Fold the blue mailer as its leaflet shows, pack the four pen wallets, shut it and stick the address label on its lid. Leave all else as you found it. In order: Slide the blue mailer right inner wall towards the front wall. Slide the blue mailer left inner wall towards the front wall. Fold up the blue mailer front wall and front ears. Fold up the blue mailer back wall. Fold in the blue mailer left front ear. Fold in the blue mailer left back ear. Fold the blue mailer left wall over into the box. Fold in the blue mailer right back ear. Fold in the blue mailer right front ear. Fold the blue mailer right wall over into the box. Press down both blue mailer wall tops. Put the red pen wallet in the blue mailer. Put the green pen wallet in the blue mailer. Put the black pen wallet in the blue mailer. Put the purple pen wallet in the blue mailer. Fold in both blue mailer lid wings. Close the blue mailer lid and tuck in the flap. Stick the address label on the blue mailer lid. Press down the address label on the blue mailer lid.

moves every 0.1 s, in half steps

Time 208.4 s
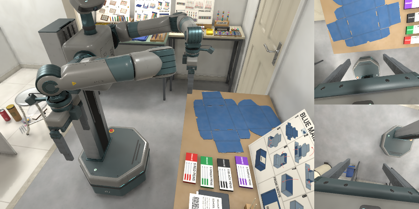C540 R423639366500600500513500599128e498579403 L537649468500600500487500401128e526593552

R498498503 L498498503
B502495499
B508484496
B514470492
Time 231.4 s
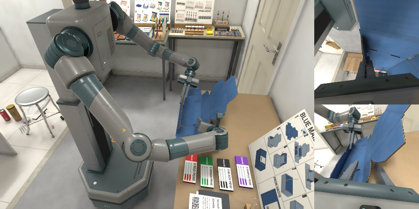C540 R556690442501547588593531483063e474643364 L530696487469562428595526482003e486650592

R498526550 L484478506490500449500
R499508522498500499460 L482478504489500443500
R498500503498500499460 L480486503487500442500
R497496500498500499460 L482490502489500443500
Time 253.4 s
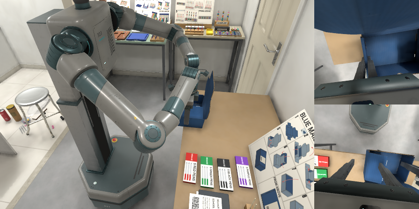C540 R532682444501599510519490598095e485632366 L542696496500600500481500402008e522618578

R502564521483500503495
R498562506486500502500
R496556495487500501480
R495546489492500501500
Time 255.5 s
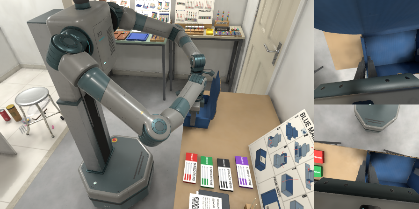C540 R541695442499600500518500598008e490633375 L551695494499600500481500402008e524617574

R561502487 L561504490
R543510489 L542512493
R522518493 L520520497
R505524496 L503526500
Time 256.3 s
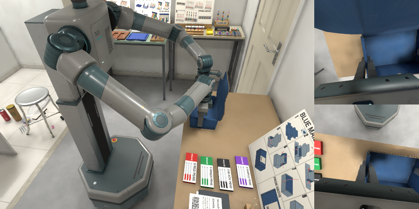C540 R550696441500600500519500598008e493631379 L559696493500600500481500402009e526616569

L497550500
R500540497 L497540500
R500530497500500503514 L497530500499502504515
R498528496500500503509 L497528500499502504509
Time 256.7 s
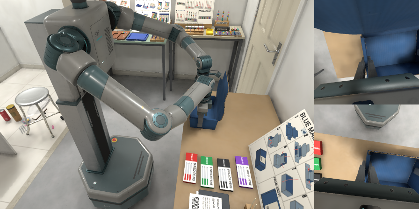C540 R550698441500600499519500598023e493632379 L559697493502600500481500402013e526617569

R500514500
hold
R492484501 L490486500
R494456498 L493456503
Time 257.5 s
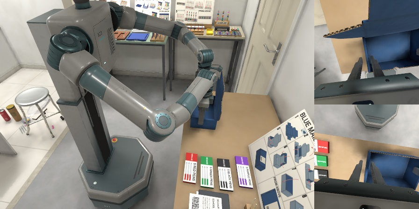C540 R550686440500600500519500598031e494627375 L560686494501600500481500402031e527611573

R493464475 L503464524
R493502478 L501502520
R495524489 L501524513
R497536498 L498536503
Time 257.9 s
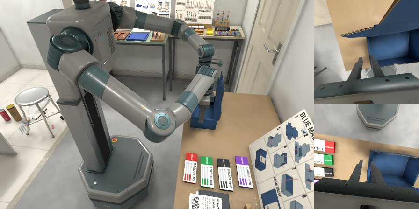C540 R549682436500600500519500598031e494625372 L560682497501600499481500402031e527609576

R498538499 L497538500
R497530498 L497532500
hold
R497530498 L499530502503500502500
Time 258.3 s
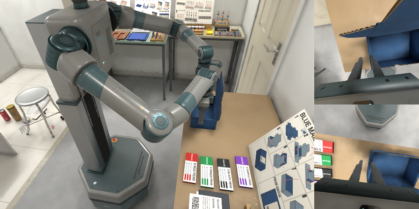C540 R549684437501600501519499598031e493626372 L560684497501600498481498402031e527610575

hold
hold
hold
hold
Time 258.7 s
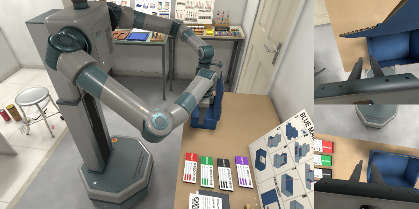C540 R549684437501600502519498598031e493626372 L560684497500600498481498402031e527610575

hold
R497496498 L498496503
R496466492496502502500 L498464506504498501500
R489452467497516500500e500464468 L501444526503486500500
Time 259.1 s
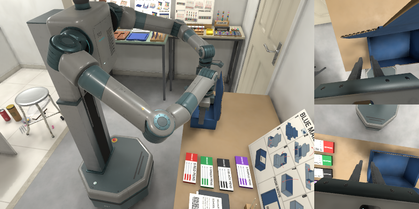C540 R550683436500600501520499598031e494626372 L561682497499600499482499402031e527610575

R478450438498532499503e483462441 L506432546502474497500
R464476416501552498500 L507444559501458498500
R460502408501566498504 L514460556501448498500
R464520406501576498500 L525474545502442501500
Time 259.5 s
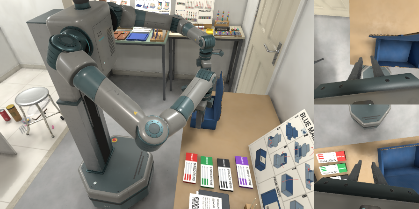C540 R544679422501600501549499587039e488622360 L563673507501600500507500400031e525605583

R467526405501580498504 L532480530502440501503
R468526404501580498500 L535480520501440498500
R462526405501580498504 L534480514501440498500
R462524405501580498500 L535478513502440497500
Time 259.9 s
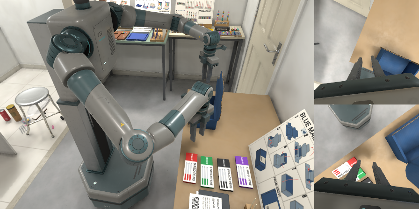C540 R539683405503600501584497554047e476625349 L569670511501600501542500409034e525603584

R462524405502580497505 L535478513501440498503
R464526406502580497500e425518457 L535478513501440498500
R464526406501580498504e426516459 L535480513501440498500
R464526406501580498500e429514465 L535480513501440498500
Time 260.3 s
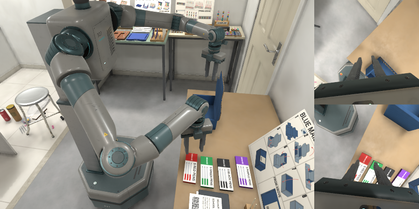C540 R533688389504600500600496508056e462628340 L575666513501600502572501430037e526602582

R466522410501576498504 L535480513501440498503
R475516438501554498500 L535478513501440498500
R486506468 L535478513502440497500
R496500492498508499500 L537478514502442497500
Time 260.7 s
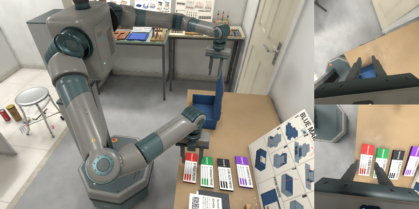C540 R530690378505600500598495479060e453629335 L582663515501600503592501460040e528601580

L534480514501444498503
R499500502 L523486509501460498500
L509492504
hold
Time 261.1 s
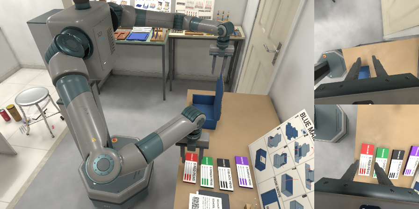C540 R530691378505600499598495479060e453629335 L586661516500600504598500481043e529600578

R497498500
hold
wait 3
L498500503
hold
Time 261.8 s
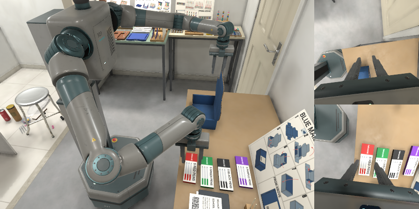C540 R530691378505600499598495479060e453629335 L586661516501600504598500481043e529600578

hold
hold
R496524502
R496546502
R496560502
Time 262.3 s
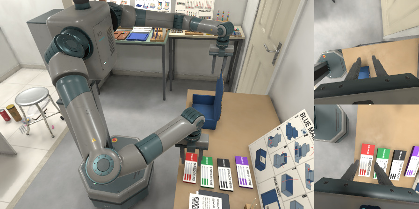C540 R530693379505600499598495479060e452630336 L586661517501600504598500481043e529600578

R499552502
R497534500 L499498502
hold
hold
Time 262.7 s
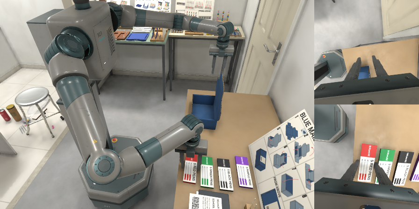C540 R529701379505600499598495479060e452632337 L586661517501600504598500481043e529600578

hold
R499498502500498500484
hold
hold
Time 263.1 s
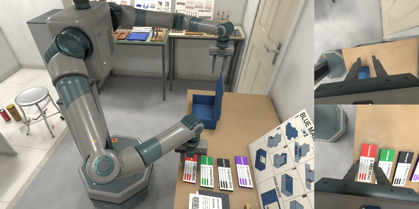C540 R529701379505600499598495479052e452632337 L586661517501600504598500481043e529600578

hold
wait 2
R503460510
R510426524
R522410548
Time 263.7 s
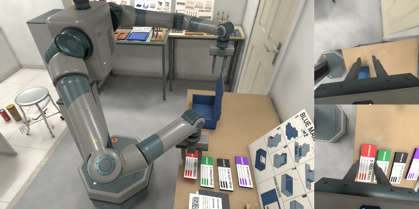C540 R531694381506600499598494480052e453631337 L586661517501600504598500481043e529600578

R531422571
R540440592499498502500
R547454607499496502500
R550464616e595500573
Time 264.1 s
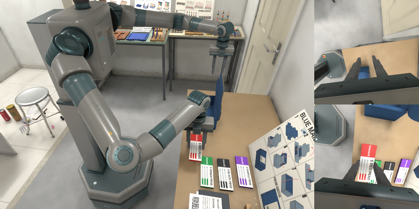C540 R536685394505600499598495481052e466630344 L586661517501600504598500481043e529600578

R546472621e593490573
R541478625501498498500e589488575 L497498500e500508493
R536484626e585478573
R532490628e581484580
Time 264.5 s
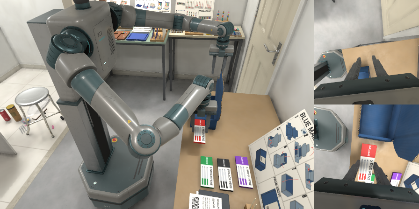C540 R545681418505600499598495482052e481628357 L586661517501600504598500481043e529601578

R529494629
R527496632
R527496632
R527496632
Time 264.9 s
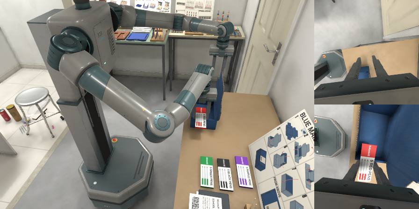C540 R549680438505600499598495482052e494627373 L586661517501600504598500481043e529601578

R526498629
R526498629
R525498623e538496615
R516498588
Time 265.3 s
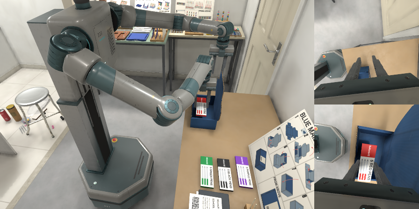C540 R554681463504600499598495482052e502626393 L586661517501600504598500481043e529601578

hold
hold
hold
hold
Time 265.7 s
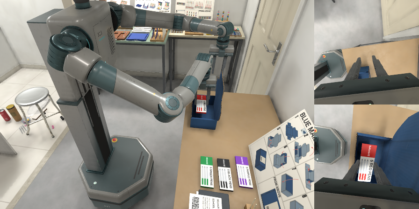C540 R555681466505600499598495482052e503626398 L586661517501600504598500481043e529601578

hold
hold
R501532498
R502566497
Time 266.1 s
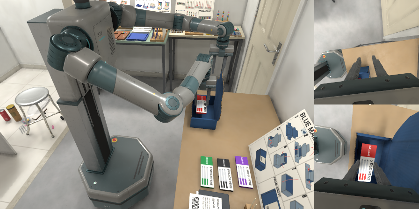C540 R555682467505600499598495482052e503627398 L586661517501600504598500481043e529601578

R503592495
R505592496
R502572497
R498548499
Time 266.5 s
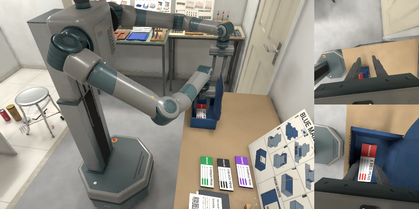C540 R556698466505600499598495482052e500632400 L586661517501600504598500481043e529601578

R498522499
R497508498500500500515
R498500499500500500509
hold
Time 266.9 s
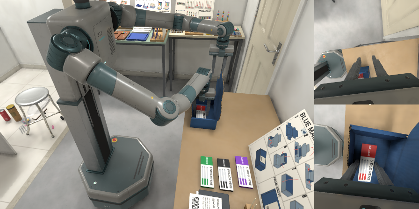C540 R556700466505600499598495482061e499633400 L586661517501600504598500481043e529601578

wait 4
R497498498
R496498495
hold
hold
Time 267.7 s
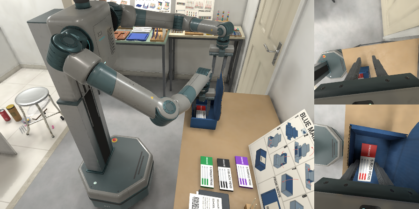C540 R556700466505600499598495482061e499633400 L586661517501600504598500481043e529601578

hold
hold
R494456488e504490488
R489416475e509476470
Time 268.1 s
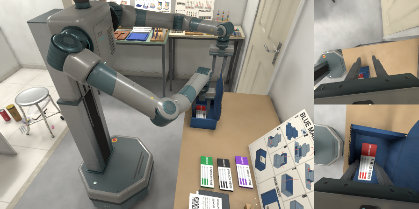C540 R556697465505600499598495482061e499633399 L586661517501600504598500481043e529601578

R484394457e509468453
R479402443
R477424425
R475446411e492456411
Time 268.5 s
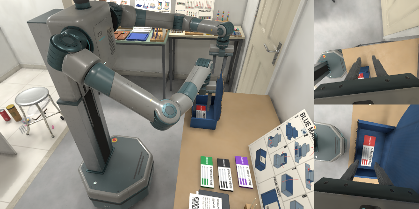C540 R553681455506600499598494482061e500628389 L586661517501600504598500481043e529601578

R473468393e480460397
R471484381
R469496375
R467498374
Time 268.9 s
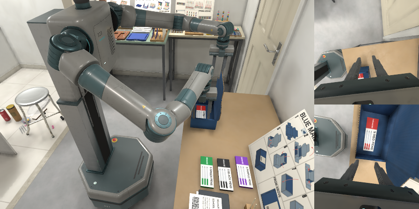C540 R549679435506600499598494482061e494623371 L586661517501600504598500481043e529601578

R468500372
R471502371
R476506372
R482512374
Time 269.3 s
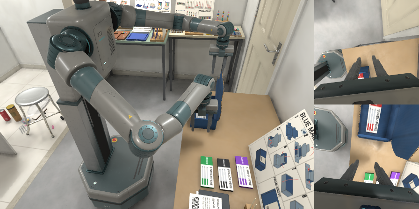C540 R545679415505600499598495482061e484620354 L586661517501600504598500481043e529601578

R488520376
R495526376
R502532376
R508536375498498499503
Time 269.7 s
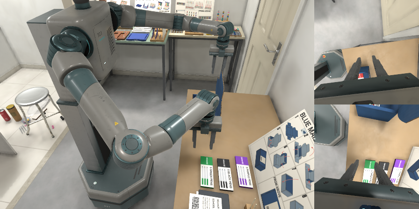C540 R544685391505600500598495482061e473618342 L586661517501600504598500481043e529601578

R511538378
R511536385
R506524419
hold
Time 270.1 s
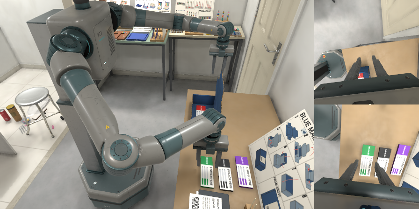C540 R546691373505600499598495483064e467617337 L586661517501600504598500481043e529601578

hold
R498498499
hold
hold
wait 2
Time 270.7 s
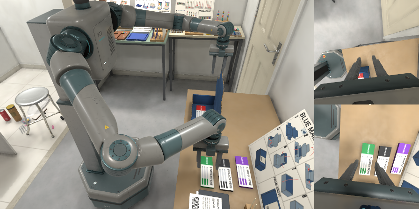C540 R546691372505600499598495483064e466617336 L586661517501600504598500481043e529601578

hold
R499498504
hold
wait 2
R499522504
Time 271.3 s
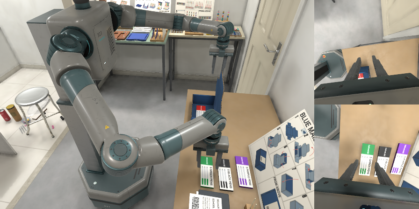C540 R546691373505600499598495483064e466617336 L586661517501600504598500481043e529601578

R501544506
R498558506
R498552503
R497534500500500500500
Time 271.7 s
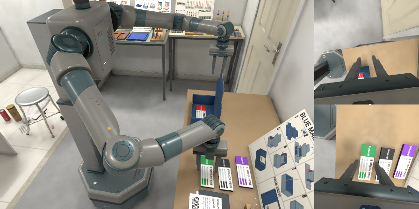C540 R547698374505600499598495483064e466620338 L586661517501600504598500481043e529601578

hold
hold
hold
R499498502500500500480
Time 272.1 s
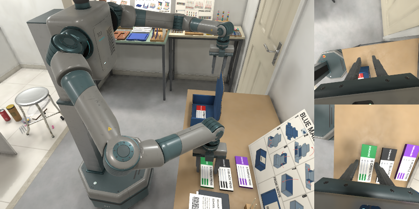C540 R547701374505600499598495483064e466621339 L586661517501600504598500481043e529601578

hold
hold
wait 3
R496460512
R496426527
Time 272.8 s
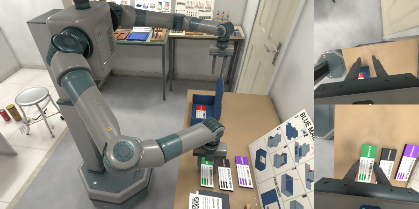C540 R547701374505600499598495483052e467621339 L586661517501600504598500481043e529601578

R492410553
R488422580e528492515
R486442606
R489454622500502500500
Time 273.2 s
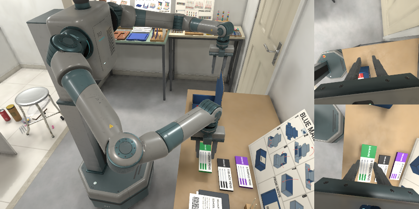C540 R545687386505600499598495483052e470618340 L586661517501600504598500481043e529601578

R492464629
R497472633
R503478634
R510484635
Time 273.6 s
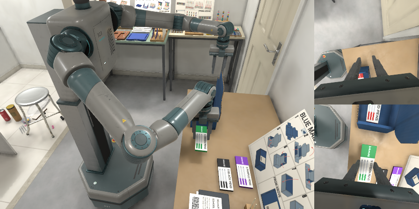C540 R544682409505600499598495482052e480621350 L586661517501600504598500481043e529601578

R517490632
R521494633
R525496633
R527496635
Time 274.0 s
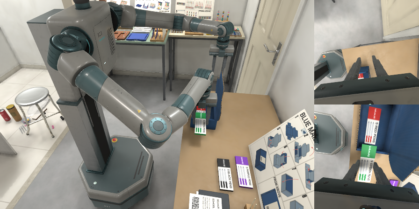C540 R547681429505600499598495482052e492623366 L586661517501600504598500481043e529601578

R527498635
R527496635e553506619
R528498633e546504621
R524498625e540500617
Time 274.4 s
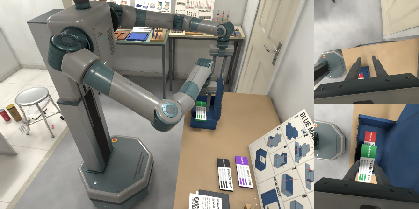C540 R552680452505600499598495482052e501624387 L586661517501600504598500481043e529601578

R516498588
R508496545
hold
hold
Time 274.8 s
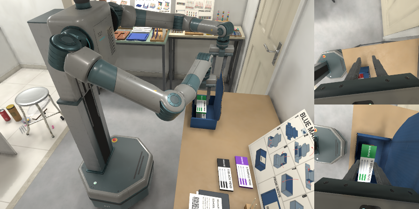C540 R555680467505600499598495482052e505623397 L586661517501600504598500481043e529601578

hold
hold
hold
R497498498
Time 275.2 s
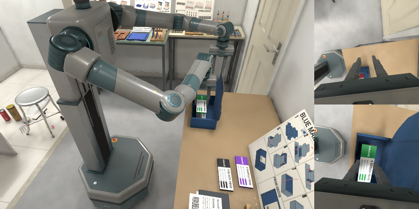C540 R555680467505600499598495482052e505623397 L586661517501600504598500481043e529601578

hold
hold
R500530497
R502560497
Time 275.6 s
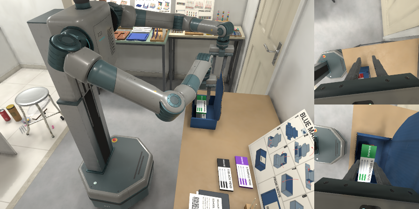C540 R555680466505600499598495482052e504623397 L586661517501600504598500481043e529601578

R504580498
R506578499
R503560500
R498540499
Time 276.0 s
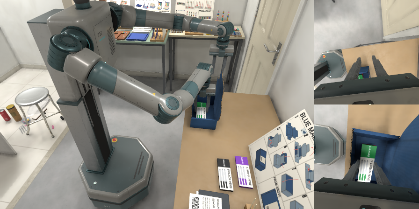C540 R556695466505600499598495482052e502628399 L586661517501600504598500481043e529601578

hold
R498506499500500500515
R498500499500500500509
hold
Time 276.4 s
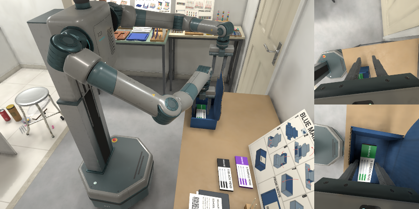C540 R556698466505600499598495482066e501630399 L586661517501600504598500481043e529601578

hold
hold
hold
R492456484
R484418467e503474461
